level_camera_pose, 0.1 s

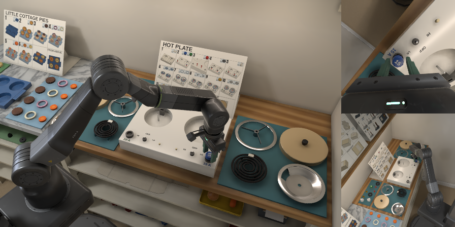R 143 918 691, 0 100 0, -46 0 89, 44. Base. Camera 1019, -1 71 71, 100 1 0
R536730423500600500454500589044 B500500500

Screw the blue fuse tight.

R536729423500600500444500583042
